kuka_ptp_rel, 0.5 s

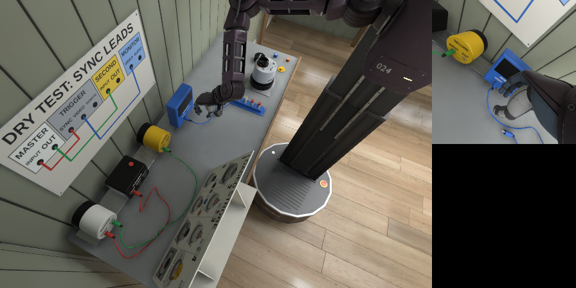R joints 52 76 -100 102 -149 70 -41, 344 -464 900, 4 0 -100, 11 -99 0, 24, tips 13 21 104, 20 58 105, 5 58 105, -8 34 56, -18 33 50. Torso joints 818. Base. Camera 786 -126 1644, -42 -26 -87, -59 81 5

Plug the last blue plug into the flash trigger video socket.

PTP_REL {A1 0.04, A2 0.11, A3 0.01, A4 0.02, A5 0.20, A6 -0.07, A7 -0.25}
GRIP(24.1)
SET_base({forward -88.8, left -14.6, turn_left 3.07})
